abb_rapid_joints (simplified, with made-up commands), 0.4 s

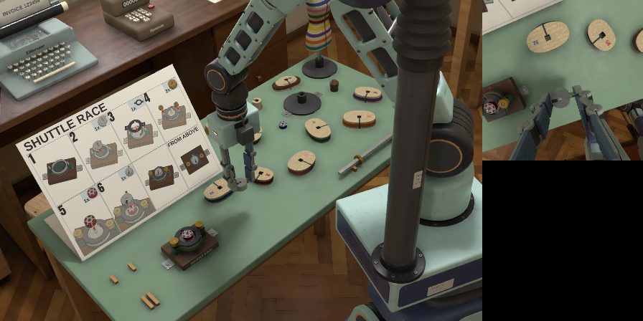R joints -55 27 -14 119 11 36 16, 341 281 121, 0 0 -100, 28 -96 0, 36. Torso joints 406. Base. Camera -658 535 1042, 74 -19 -65, -33 -94 -10
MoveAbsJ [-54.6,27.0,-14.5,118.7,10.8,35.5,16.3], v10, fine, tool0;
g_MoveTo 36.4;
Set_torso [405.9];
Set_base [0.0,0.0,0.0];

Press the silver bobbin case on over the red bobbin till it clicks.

MoveAbsJ [-53.6,29.1,-4.5,112.0,4.1,38.8,-12.0], v200, fine, tool0;
g_MoveTo 27.1;
Set_torso [405.1];
Set_base [0.0,-0.1,0.0];
